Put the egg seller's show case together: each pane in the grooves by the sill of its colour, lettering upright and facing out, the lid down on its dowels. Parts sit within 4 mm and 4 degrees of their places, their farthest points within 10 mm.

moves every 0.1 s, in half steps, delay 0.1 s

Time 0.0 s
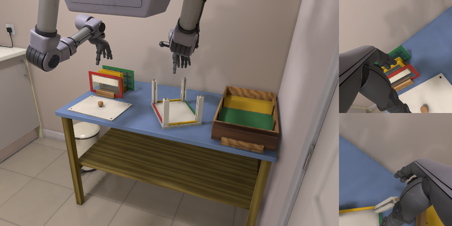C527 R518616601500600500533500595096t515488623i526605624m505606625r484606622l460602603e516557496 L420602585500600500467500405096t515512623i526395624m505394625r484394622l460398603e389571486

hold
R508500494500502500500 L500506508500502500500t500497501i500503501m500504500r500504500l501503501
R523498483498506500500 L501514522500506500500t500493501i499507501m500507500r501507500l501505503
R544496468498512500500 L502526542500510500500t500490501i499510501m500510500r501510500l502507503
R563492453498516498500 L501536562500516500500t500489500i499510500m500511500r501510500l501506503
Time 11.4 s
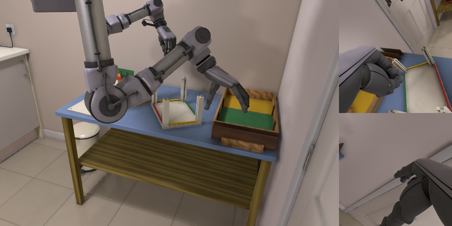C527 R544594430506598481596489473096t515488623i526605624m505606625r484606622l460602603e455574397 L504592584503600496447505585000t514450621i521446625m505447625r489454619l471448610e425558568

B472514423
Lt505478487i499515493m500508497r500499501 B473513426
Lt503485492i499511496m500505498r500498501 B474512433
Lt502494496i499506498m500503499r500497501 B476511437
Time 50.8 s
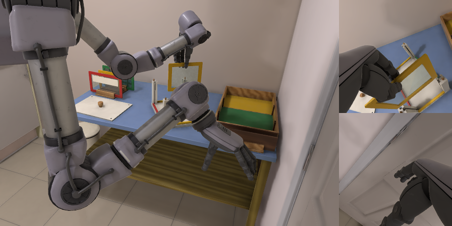C527 R543616387506598481596489476096t515488623i526605624m505606625r484606622l460602603e455596352 L524593539499600494513494401000t515458622i521445625m505446624r489447621l471449610e463574480

L514532503
L504532502t503475488m500511494r500505498
L498532500
L500526500
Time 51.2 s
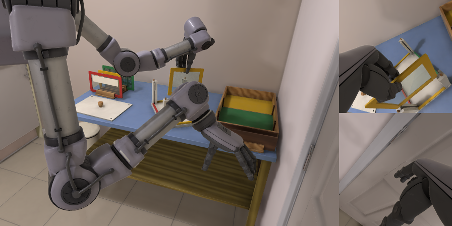C527 R543616387506598481596489476096t515488623i526605624m505606625r484606622l460602603e455596352 L526600539494599491513492401000t515458622i521445625m505446624r489447621l471449610e463574481

L506518500
L508512502
L504508502
L498510500502500496500
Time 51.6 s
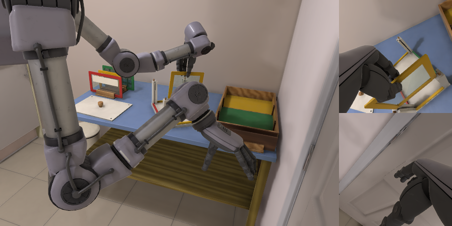C527 R543616387506598481596489476096t515488623i526605624m505606625r484606622l460602603e455596352 L527603539494599491513492401000t515458622i521445625m505446624r489448621l471449610e463574481

L492514498502500494500
L490516497502500492500
L494510498
L498504500
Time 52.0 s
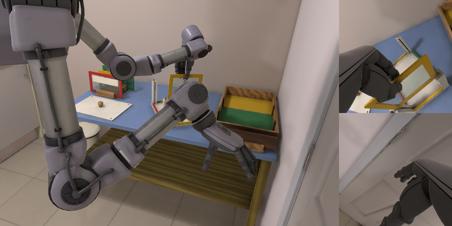C527 R543616387506598481596489476096t515488623i526605624m505606625r484606622l460602603e455596352 L525606539498600493513493401000t515458622i521445625m505446624r489448621l471449610e460577480

hold
L500500500
L500502500
L494514500500500494500
L488530499501502490500i498526485
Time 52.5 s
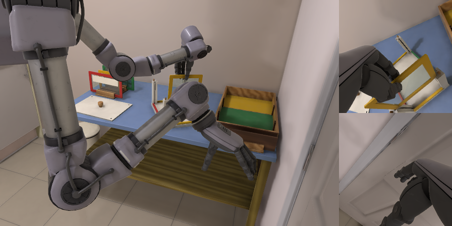C527 R543616387506598481596489476096t515488623i526605624m505606625r484606622l460602603e455596352 L525607539499600493513493401000t515458622i521445625m505446624r489448621l471449610e459578479

L490548497
L498560500
L502566500
L500568500
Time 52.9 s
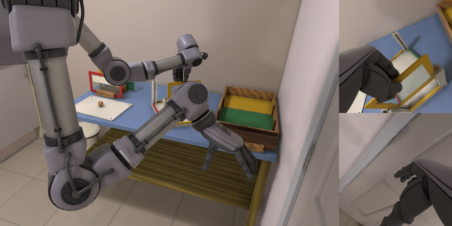C527 R543616387506598481596489476096t515488623i526605624m505606625r484606622l460602603e455596352 L524618539503600493512493401000t515459622i521445625m505446624r489448621l471449610e455581478

L500566500500500498500
L500562500
L500550500
L500538500t502481492i498520490m500508496r500503499
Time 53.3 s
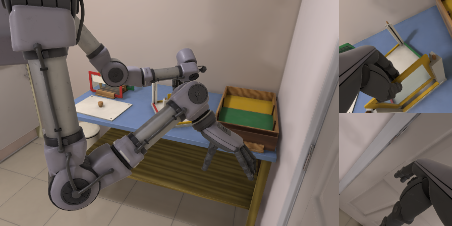C527 R543616387506598481596489476096t515488623i526605624m505606625r484606622l460602603e455596352 L524632539503600493512493401000t515459622i521445625m505446624r489448621l471449610e453582479

L500524500t501493498i499507497m500503499r500501500
L500514500500500500500t500501500i500499500m500499500r500499500
L500508500l500499500
Lt500501500r500499500l500498500
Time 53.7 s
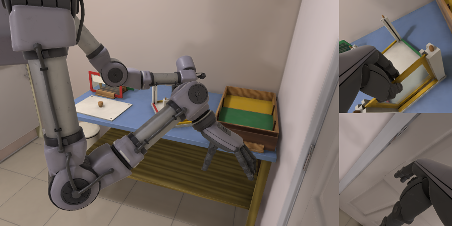C527 R543616387506598481596489476096t515488623i526605624m505606625r484606622l460602603e455596352 L524637539503600493512492401001t516460622i521443626m505445625r489447622l471449610e453582479

L500502500t500501500i500500499m500499500r500499500
L500502500t500503500i500498500m500497500r500497500l499496500
Lt499503500i500497500m500496500r500497500
Li500497500m500498500r500497500
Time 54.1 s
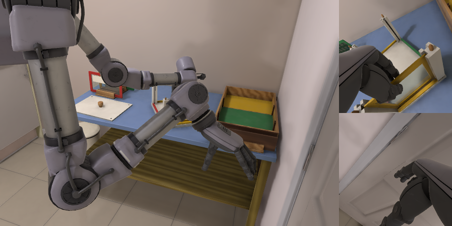C527 R543616387506598481596489476096t515488623i526605624m505606625r484606622l460602603e455596352 L524637539503600493512493401005t516462622i521442625m505443624r489445621l470446610e453582479

L500498500t500502501m500498500r500496500l499497500
L500482500t500506501i500495500m500495500r499492500l498492500
L500462500t500507501i501494500m500494500r499491500
L493440510500510500500t500507501m500495501
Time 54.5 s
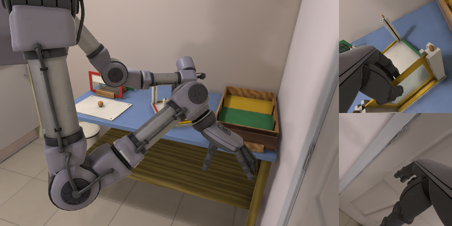C527 R543616387506598481596489476096t515488623i526605624m505606625r484606622l460602603e455596352 L524634539503600493512493401013t515467623i522438625m505438624r488439621l469440610e453582479

L483426523502524500500m500497501l499495500
L463436548504534502500
L444462571504536502500
L435484587502534500500
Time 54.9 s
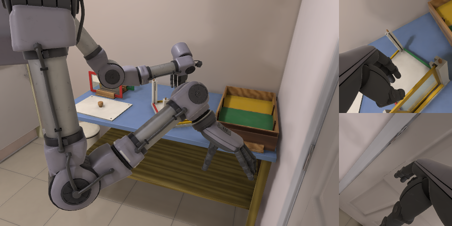C527 R543616387506598481596489476096t515488623i526605624m505606625r484606622l460602603e455596351 L518621546501600494493494400022t515472624i522434625m505434625r488434621l468434610e445586484

L433496587502532500500
L433498587504532500500
L431500588504532500500
L433500589502530500500
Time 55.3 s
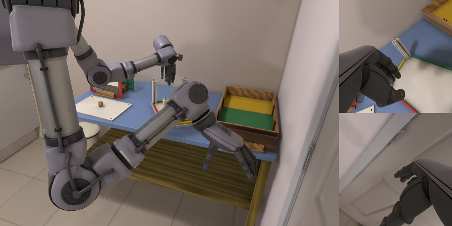C527 R543616387506598481597489476096t515488623i526605624m505606625r484606622l460602603e455596351 L504620565500600496469496405023t515472624i522434625m505434625r488434622l468433610e427589501

L431500590502530500500
L431498588502532498500
L431500588502532498500
L433500589502530498500
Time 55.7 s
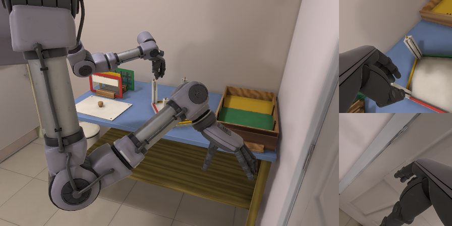C527 R543616387506598481597489476096t515488623i526605624m505606625r484606622l460602603e455596351 L489620584499600498447498415023t515472624i522434625m505434625r488434622l468433610e407582520

L435500585502528498500
L448498565502522498500
L463500546502516498500
L481502525502510498500
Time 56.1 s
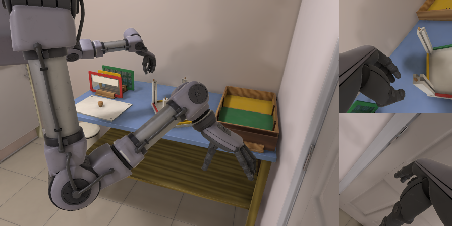C527 R543616387506598481596489476096t515488623i526605624m505606625r484606622l460602603e455596351 L476620600500600500432500427023t515472624i522434625m505434625r488434622l468433610e396572531

hold
hold
hold
hold
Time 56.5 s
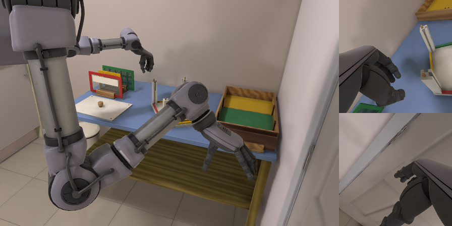C527 R543616387506598481596489476096t515488623i526605624m505606625r484606622l460602603e455596352 L475620602501600500430501429023t515472624i522434625m505434625r488434622l468433610e395571532

hold
B501505508
B502517524
B503530542
B504538554
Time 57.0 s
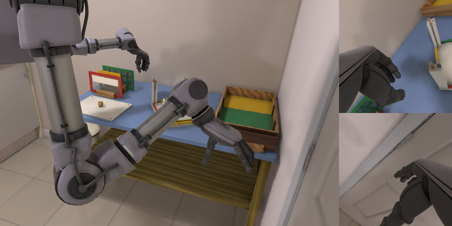C527 R543616402507598481598489482096t515488623i526605624m505606625r484606622l460602603e457596360 L461620612500600501435501424023t515472624i522434625m505434625r488434622l468433610e386571536

B505542561
B505541558
B504534548
B502522532
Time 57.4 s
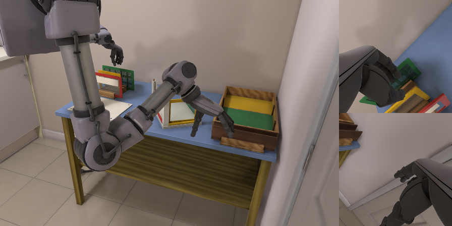C527 R537616440510598483599489499096t515488623i526605624m505606625r484606622l460602603e460596385 L421620634501600501449501414023t515472624i522434625m505434625r488434622l468433610e360571546

B500509514
hold
hold
hold
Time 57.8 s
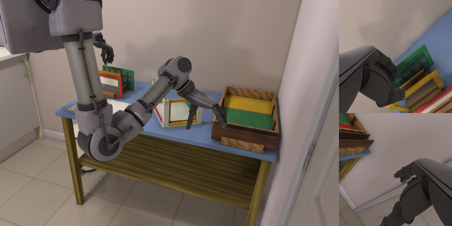C527 R536616445511598483599489502096t515488623i526605624m505606625r484606622l460602603e460596388 L415620635501600500451501413023t515472624i522434625m505434625r488434622l468433610e356571546

hold
hold
L500520502
L500542504
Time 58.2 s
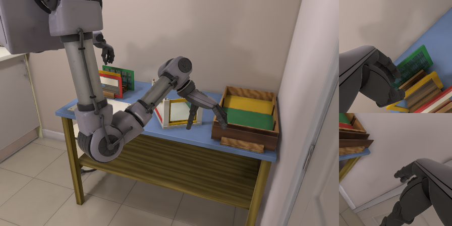C527 R536616445511598483599489502096t515488623i526605624m505606625r484606622l460602603e460596388 L415622635500600500451501413023t515472624i522434625m505434625r488434622l468433610e357571546

L500560502
L500566502t500498500i500501500m500502500r500501500l501503500
L500558502500500502500t500499500i500501500m500501500r500504500
L502538500t501492498i500504499m500502499
